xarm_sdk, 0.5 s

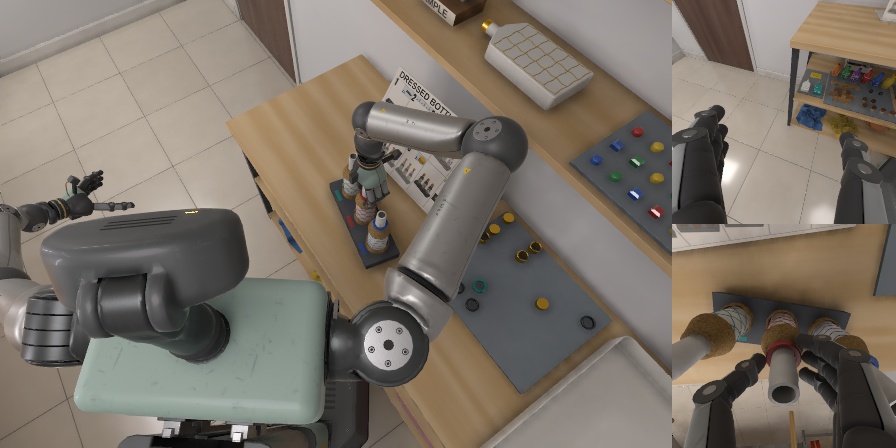R 538 -216 189, -2 -1 -100, -80 -61 2, 41, tips 0 -30 145, 23 22 146, 0 29 147, -23 24 146. L 565 577 92, 69 -46 -56, -58 -81 -6, 126, tips 0 76 145, 23 -74 146, 0 -73 147, -23 -74 147. Base. Camera -25 -183 1155, 43 5 -90, 5 -100 -3
right.set_servo_cartesian([537.8, -216.2, 188.6, 178.8, 0.2, -52.7])
right.set_gripper_position(275)
right.move_thumb(0.0, -30.0, 145.3)
right.move_index(23.0, 22.0, 146.1)
right.move_middle(0.0, 28.6, 147.4)
right.move_ring(-23.0, 24.1, 146.0)
left.set_servo_cartesian([565.4, 576.7, 91.7, -174.1, -55.5, -40.6])
left.set_gripper_position(850)
left.move_thumb(0.0, 75.5, 145.1)
left.move_index(23.0, -73.9, 146.5)
left.move_middle(0.0, -73.3, 147.0)
left.move_ring(-23.0, -74.5, 146.5)
base.move(0.0, 0.0, 0.0)

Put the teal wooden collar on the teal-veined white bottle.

right.set_servo_cartesian([538.1, -216.3, 199.0, 178.8, 0.2, -52.7])
right.set_gripper_position(329)
right.move_thumb(0.0, -34.1, 144.2)
right.move_index(23.0, 31.1, 146.1)
right.move_middle(0.0, 32.5, 146.9)
right.move_ring(-23.0, 31.2, 146.0)
left.set_servo_cartesian([565.5, 576.5, 91.9, -174.0, -55.6, -40.7])
left.move_thumb(0.0, 75.5, 145.3)
left.move_index(23.0, -73.9, 146.8)
left.move_middle(0.0, -73.3, 147.2)
left.move_ring(-23.0, -74.1, 146.7)
